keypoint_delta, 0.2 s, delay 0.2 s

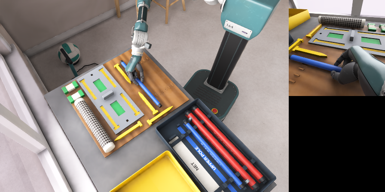R -54 981 650, 36 79 -50, -81 0 -59, 5, tips 15 33 124, 16 62 125, 6 44 72, -10 40 63, -21 39 57. Base. Camera 1005, -2 87 50, 100 3 0

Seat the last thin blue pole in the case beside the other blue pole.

R516446476497500499506500504t501511497i501490497m500500496r500500496l500500497 B500500500
